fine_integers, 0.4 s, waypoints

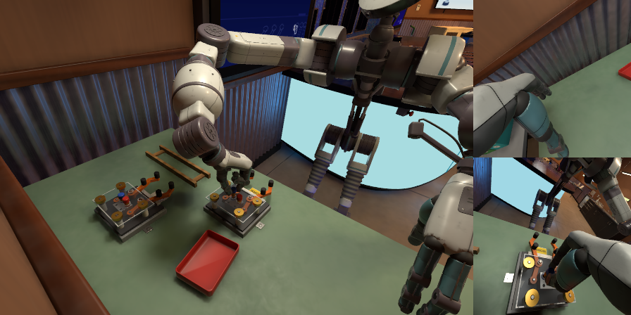R 690 -217 100, -1 1 -100, -87 50 2, 4, tips 22 41 153, 24 74 155, 9 56 78. L 811 219 241, 1 -1 -100, -100 0 -1, 119, tips 21 14 152, 30 -130 154, 6 -130 154. Base. Camera 1167 80 600, -70 -43 -56, -55 84 4
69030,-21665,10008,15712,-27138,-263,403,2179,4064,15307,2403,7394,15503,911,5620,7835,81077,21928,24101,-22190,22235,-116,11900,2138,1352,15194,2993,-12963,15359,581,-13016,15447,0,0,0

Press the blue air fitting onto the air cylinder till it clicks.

69040,-21652,9149,15713,-27141,-259,0,2375,5325,14992,2613,6055,15086,911,5620,7850,81089,21878,24089,-22220,22212,1,11900,2135,1351,15194,2994,-12958,15361,581,-13008,15449,0,-16,-4
